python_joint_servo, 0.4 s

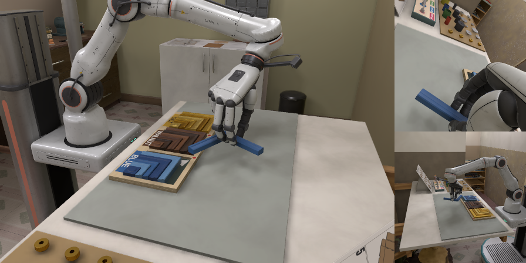R joints -3 29 77 -70 117 88, 625 -89 91, 1 0 -100, -51 -86 0, 16, tips 21 48 176, 33 85 178, 8 85 177, -14 61 80, -31 59 73. Torso joints 389. Base. Camera 767 -878 472, -28 86 -42, 95 31 0
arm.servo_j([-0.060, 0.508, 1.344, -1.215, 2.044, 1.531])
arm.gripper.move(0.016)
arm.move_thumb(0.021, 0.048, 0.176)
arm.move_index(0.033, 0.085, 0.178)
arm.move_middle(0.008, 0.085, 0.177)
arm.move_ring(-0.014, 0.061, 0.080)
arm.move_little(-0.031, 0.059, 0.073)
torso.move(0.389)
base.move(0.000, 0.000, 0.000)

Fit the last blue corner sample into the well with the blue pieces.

arm.servo_j([0.091, 0.544, 1.295, -1.224, 2.354, 1.693])
arm.gripper.move(0.001)
arm.move_thumb(0.023, 0.071, 0.168)
arm.move_index(0.032, 0.074, 0.174)
arm.move_middle(0.008, 0.074, 0.173)
arm.move_ring(-0.015, 0.060, 0.080)
arm.move_little(-0.030, 0.059, 0.073)
